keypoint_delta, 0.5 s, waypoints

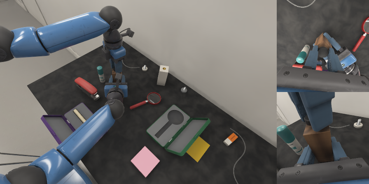R -83 582 488, -4 34 94, 100 0 4, 44. L -83 500 483, 0 100 0, 58 0 -81, 28. Base. Camera 619, 2 82 58, 100 -3 0

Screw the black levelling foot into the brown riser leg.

R499501500511500501493500499 L500499500509501488491501512 B500500500
